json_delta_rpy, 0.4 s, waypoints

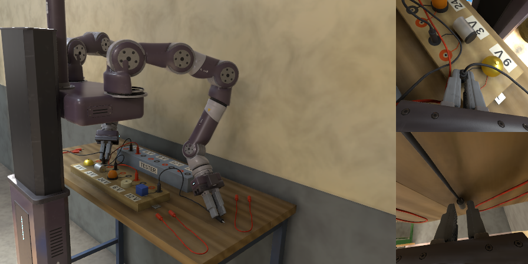R 234 -439 846, -15 -67 -73, 98 -21 0, 20. L 191 173 872, -46 -46 -76, -71 70 0, 12. Base. Camera -512 -1049 1348, 70 67 -25, 70 -71 5

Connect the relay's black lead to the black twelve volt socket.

{"right": {"position": {"x": -0.6, "y": 0.6, "z": -8.6}, "rotation": {"roll": -2.3, "pitch": 0.3, "yaw": 0.1}, "grip": 0.04}, "left": {"position": {"x": -0.2, "y": 0.7, "z": -4.4}, "rotation": {"roll": 0.9, "pitch": -0.7, "yaw": 0.0}, "grip": 0.00}, "base": {"forward": -0.1, "left": -0.1, "turn_left": 0.0}}
